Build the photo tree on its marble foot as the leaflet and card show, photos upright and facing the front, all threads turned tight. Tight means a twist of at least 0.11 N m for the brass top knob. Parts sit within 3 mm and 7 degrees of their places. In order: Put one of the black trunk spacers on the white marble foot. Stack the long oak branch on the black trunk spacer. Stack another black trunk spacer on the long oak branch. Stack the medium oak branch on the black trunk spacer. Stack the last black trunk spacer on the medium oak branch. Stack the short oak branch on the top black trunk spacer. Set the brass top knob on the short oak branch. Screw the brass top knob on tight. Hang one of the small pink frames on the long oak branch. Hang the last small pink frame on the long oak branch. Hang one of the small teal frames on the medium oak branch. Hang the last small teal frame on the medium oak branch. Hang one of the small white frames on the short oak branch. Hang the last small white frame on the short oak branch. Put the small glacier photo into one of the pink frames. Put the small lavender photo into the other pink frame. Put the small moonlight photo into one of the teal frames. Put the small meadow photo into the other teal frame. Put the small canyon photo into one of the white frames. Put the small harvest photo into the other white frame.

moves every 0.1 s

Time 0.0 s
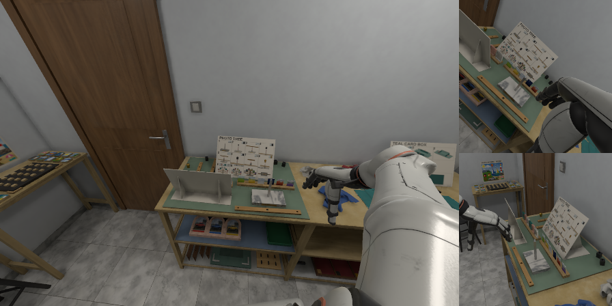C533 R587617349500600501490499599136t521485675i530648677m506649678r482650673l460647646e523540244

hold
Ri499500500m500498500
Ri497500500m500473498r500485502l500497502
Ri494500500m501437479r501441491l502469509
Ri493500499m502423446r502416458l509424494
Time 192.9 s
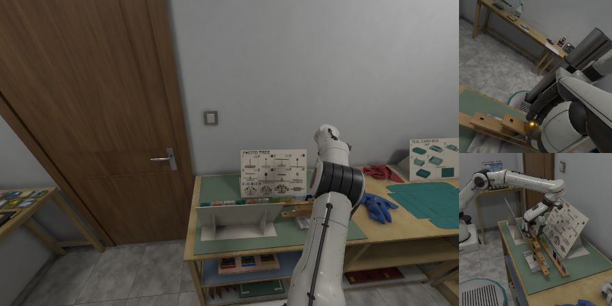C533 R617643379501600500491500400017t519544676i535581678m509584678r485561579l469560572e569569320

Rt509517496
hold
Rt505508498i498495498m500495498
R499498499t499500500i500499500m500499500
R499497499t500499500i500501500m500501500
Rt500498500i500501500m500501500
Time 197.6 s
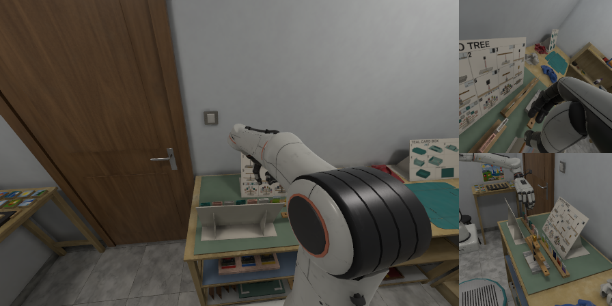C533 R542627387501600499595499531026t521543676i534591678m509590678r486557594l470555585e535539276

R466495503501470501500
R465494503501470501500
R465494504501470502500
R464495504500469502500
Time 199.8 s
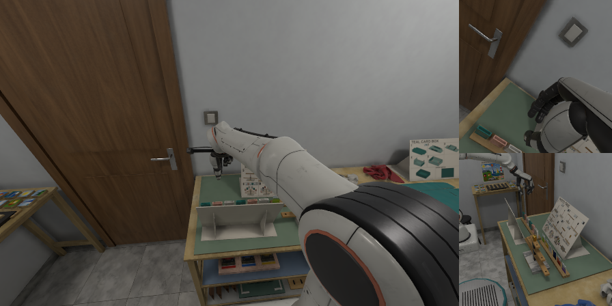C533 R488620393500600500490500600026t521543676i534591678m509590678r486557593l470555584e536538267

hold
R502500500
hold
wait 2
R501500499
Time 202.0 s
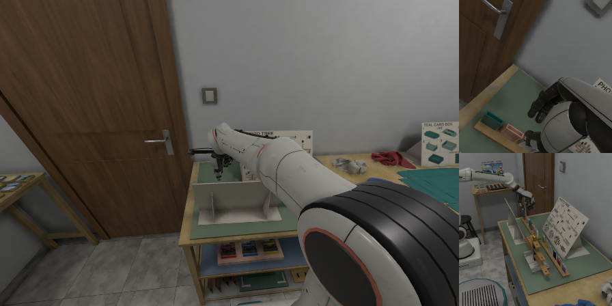C533 R488621393500600500491500600026t521543676i534591678m509590678r486557593l470555584e536537267

R501504499
hold
hold
hold
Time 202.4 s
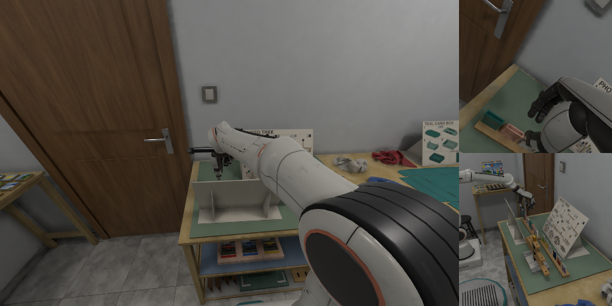C533 R488620393500600500490500600026t521543676i534591678m509590678r486557593l470555584e536538267

hold
R501507499
R502514499
R501517500
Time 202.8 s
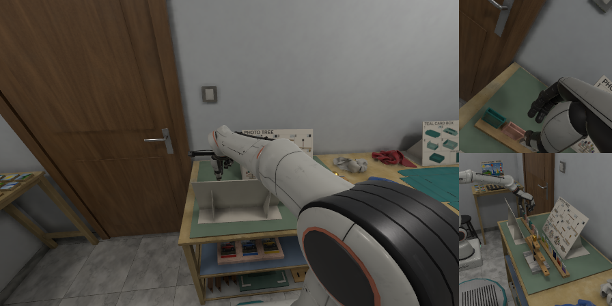C533 R488624393500600500490500600026t521543676i534591678m509590678r486557593l470555584e536538267

R500516499
R499509499
R500502499
hold
hold
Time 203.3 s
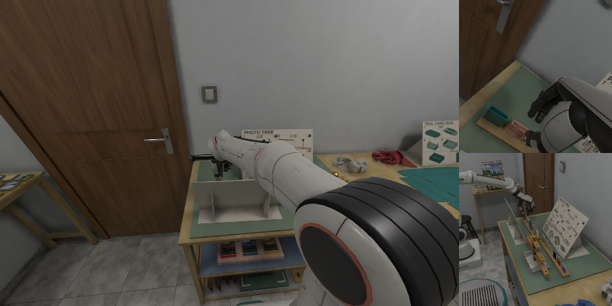C533 R488628393500600500491500600026t521543676i534591678m509590678r486557593l470555584e535538268

R498506498
R495513496500500501500
R494516496
R495515498t500503500i500497500m500498500
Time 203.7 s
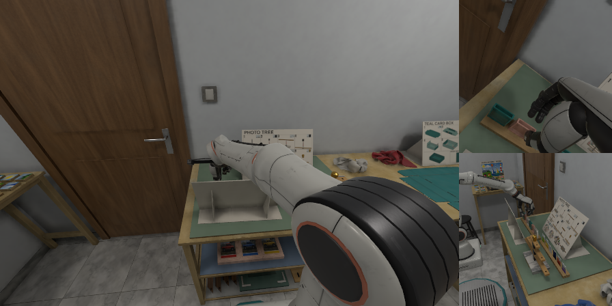C533 R486633392500600500491500600026t521543676i534591678m509590678r486557593l470555584e535538269

R497512499500499500500t500505500i500495500m500495500
R498508499i500495500
R499503499t500504500i500495500m500495500
Rt500504500i500495500m500495500
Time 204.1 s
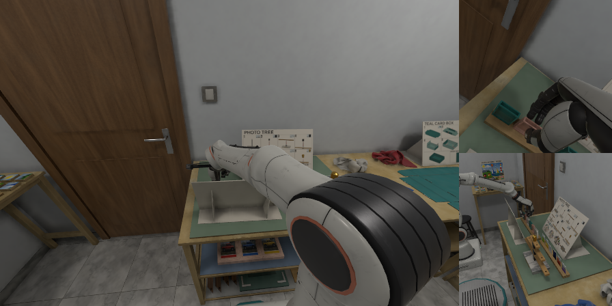C533 R485637392500600500490500599017t521547676i534586678m509586678r486557593l470555584e534538271

Ri500495500m500495500
Rt500504500i500494500m500495500
Rt500499500i500494500m500495500
Rt500503499i499498499m500499499
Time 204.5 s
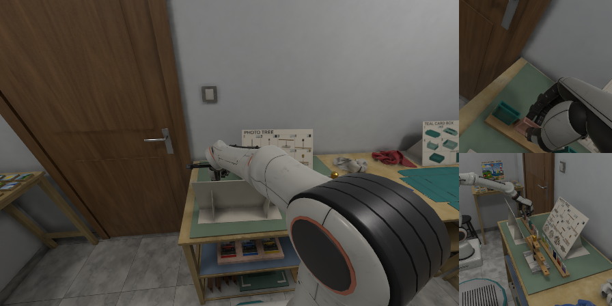C533 R484637392500600500490500599009t521549677i534580679m509580678r486557593l470555584e534538271

R501500499t501511497i499497498m500497498r500501497l500501497
Rt502519494i498495497m500495497r500500496l501501496
R501497500t502518494i499493497m500493497r500500496
R501488500i498491497m499492496r500500496l501501496
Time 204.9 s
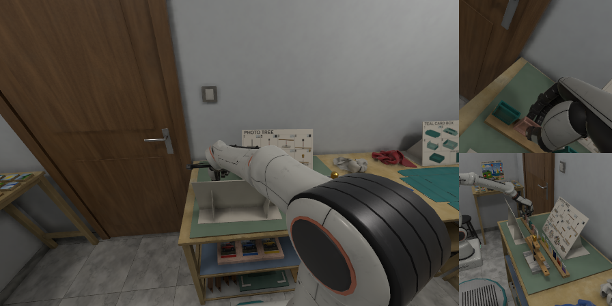C533 R485637392500600500490500599007t522552676i534580678m509580678r486557590l470556581e534538271

R501476500r500500496
R501465501r500501496l501501497
R501458503r500501496l500501497
R502452505
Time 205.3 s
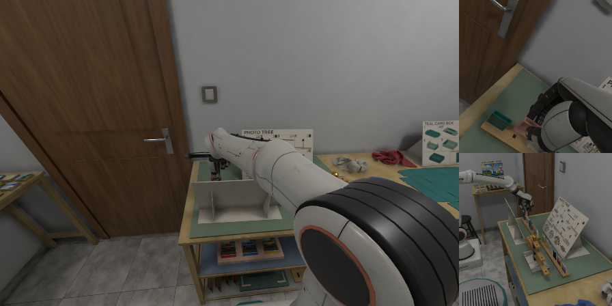C533 R485623393499600500490500599007t521552676i533580678m509580677r486558585l470557577e536538268

R502448506r499501496l500501497
R504448506500500500500
R509453505r499501497l500501497
R520463504500500499500
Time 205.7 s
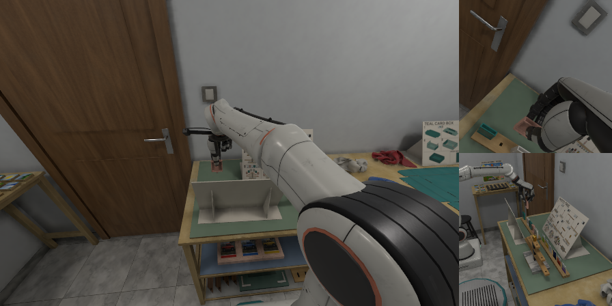C533 R487601395499600501490499599007t521552676i533580678m509580677r486559581l469559573e536538267

R532473503r500502498
R543486501
R552494500501501500500
R555498499
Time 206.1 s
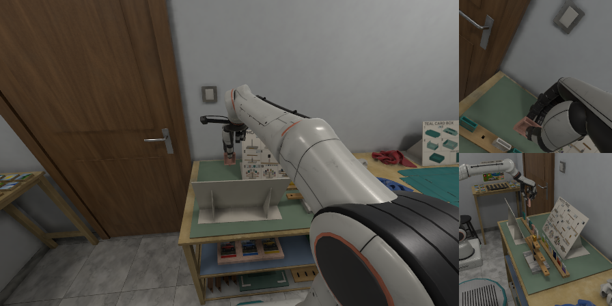C533 R504593396500600501490499600007t521552676i533580678m509580677r486560579l469559572e538538263

R554499499
R554500499500500499500
R553500499
R553500498
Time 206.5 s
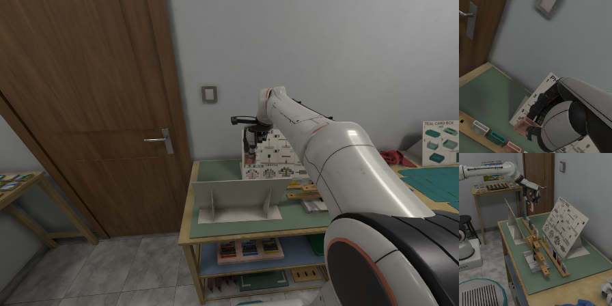C533 R528593397500600502490498599007t521552676i533580678m509580677r486560579l469559572e539538260

R554502497
R553506493501501498500
R550512487
R544519480
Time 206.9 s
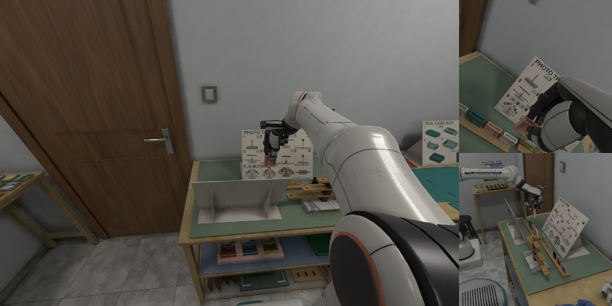C533 R551596394501600503491497600007t521552676i533580678m509580677r486560579l469559572e539538258

R540524476
R536526474
R532527474500500499500
R527525477
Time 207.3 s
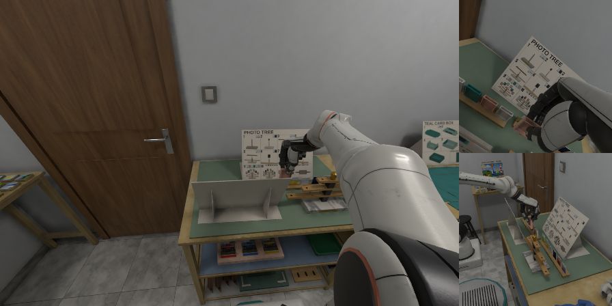C533 R566606385501600504491496599007t521552676i533580678m509580677r486560579l469559572e536538253

R521524482
R515522488
R508519493
R503510497
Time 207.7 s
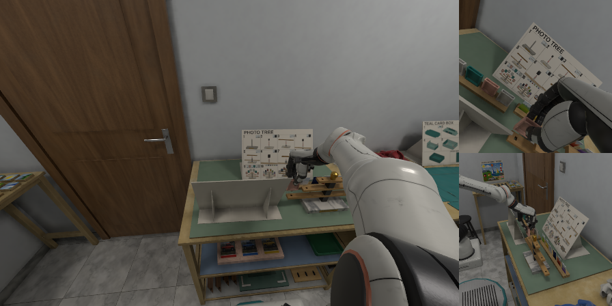C533 R574617378502600504491496599007t521552676i533580678m509580677r486560579l469559572e535538253

R501503499
hold
hold
hold
hold
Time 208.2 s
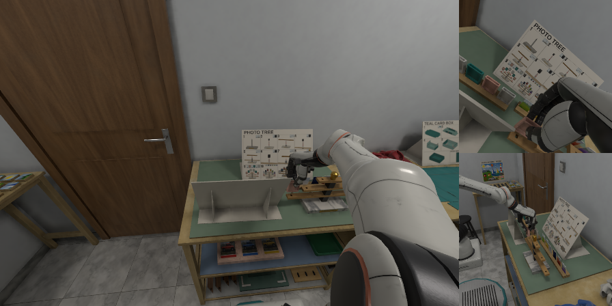C533 R575618378502600503491497600007t521552676i533580678m509580677r486560579l469559572e535538253

R499500500
Rt501516495r499501500
hold
hold
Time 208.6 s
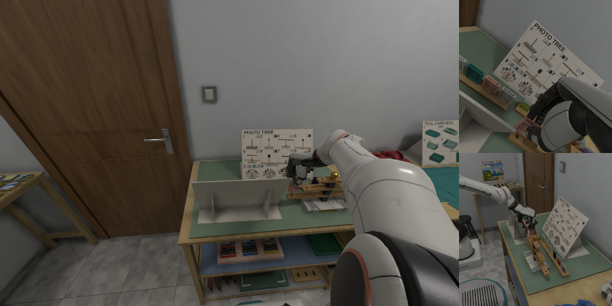C533 R574618378502600503491497600007t521552676i533580678m509580677r485561580l469559572e535538253

R500500498
R500501497500500501500
R501502496500500502500
R501504496500500502500
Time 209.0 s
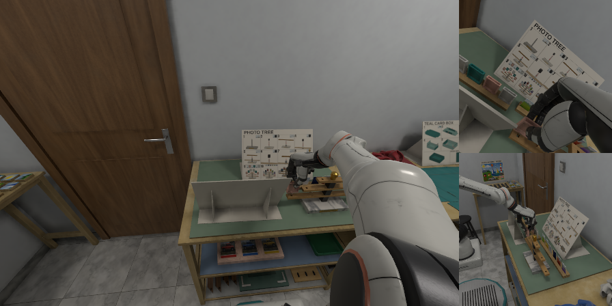C533 R575619377500600503491497600007t521552676i533580678m509580677r485561580l469559572e535538253

R501505497
R500504498
R500504499
R500505500
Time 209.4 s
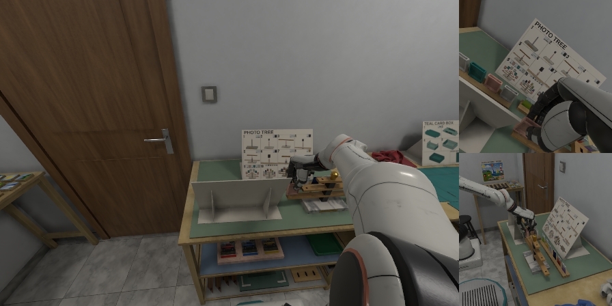C533 R575621376500600503491497600007t521552676i533580678m509580677r485561580l469559572e535538253

R500505500
R500505499
R500505499
R500505500
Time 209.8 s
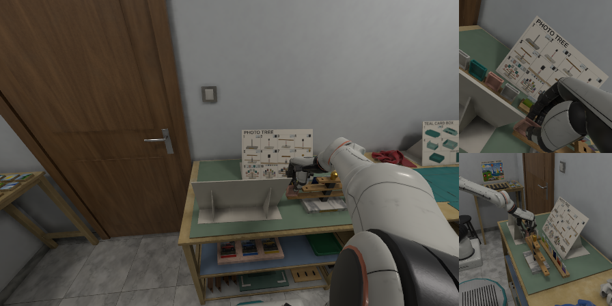C533 R575624376500600503491497600007t521552676i533580678m509580677r485561580l469559572e535538253

R500500500
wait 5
Rt501515495m500493497
R500499500t500507498i500496499m500497499
Rt500499500i500501500m499500500
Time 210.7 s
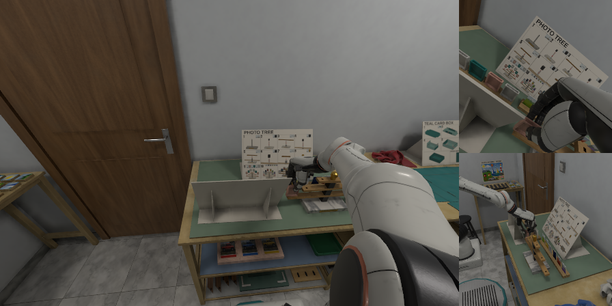C533 R575623376500600503491497600008t521551676i534580678m509580678r485561580l469559572e535538253

Rm500501500
R500499499t500499500i499502500m500502500
R500496499t500499500i500502500m500502500
R500492500t500497500i500503500m500503500
